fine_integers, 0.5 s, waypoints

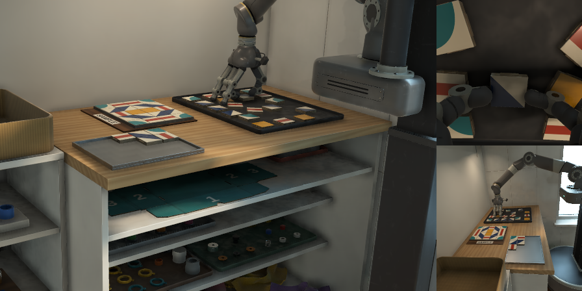R 737 -159 18, 0 0 -100, 5 100 0, 41, tips 0 -34 158, 30 106 170, 0 30 160, -30 107 170. Base. Camera -820 1243 498, 73 -61 -30, -63 -78 4
73681,-15905,1845,861,31404,-67,4104,0,-3436,15825,3034,10645,17029,0,2998,16022,-3034,10657,17032,0,0,0

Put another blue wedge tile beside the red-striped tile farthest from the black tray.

73534,-15634,4088,936,31413,-201,2617,0,-2988,15629,3034,9699,17533,0,2342,15789,-3034,9736,17509,1,0,0
